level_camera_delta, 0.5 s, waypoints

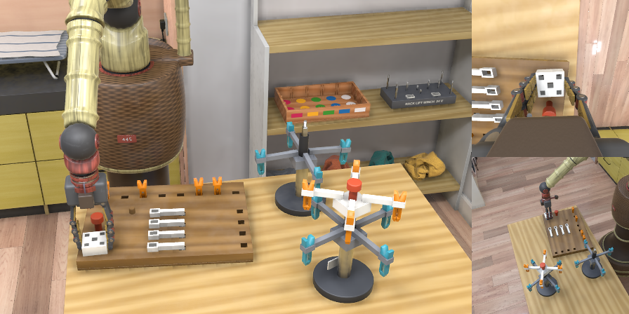R -346 1002 1199, 0 100 0, -99 0 -15, 58. Camera 1059, 0 54 84, 100 0 0

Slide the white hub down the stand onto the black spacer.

R505466502500500500494
